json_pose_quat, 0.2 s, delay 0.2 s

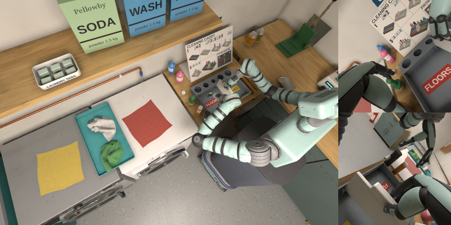R 454 -59 137, 2 2 -100, 1 100 2, 9, tips 13 27 105, 18 50 105, 1 49 106. L 424 115 176, 0 0 -100, -100 0 0, 81, tips 13 10 103, 18 -89 104, 3 -90 105. Base. Camera 192 708 1234, 29 -26 -92, -58 -81 4
{"right": {"position": [0.454, -0.059, 0.137], "rotation": [0.011, 0.004, 1.000, 0.009], "gripper": 0.009, "thumb": [0.013, 0.027, 0.105], "index": [0.018, 0.050, 0.105], "middle": [0.001, 0.049, 0.106]}, "left": {"position": [0.424, 0.115, 0.176], "rotation": [0.001, 0.707, -0.707, -0.001], "gripper": 0.081, "thumb": [0.013, 0.010, 0.103], "index": [0.018, -0.089, 0.104], "middle": [0.003, -0.090, 0.105]}, "base": [0.000, 0.000, 0.000]}

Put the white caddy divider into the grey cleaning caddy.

{"right": {"position": [0.454, -0.059, 0.130], "rotation": [0.011, 0.005, 1.000, 0.009], "gripper": 0.000, "thumb": [0.013, 0.059, 0.089], "index": [0.016, 0.029, 0.094], "middle": [0.004, 0.036, 0.099]}}
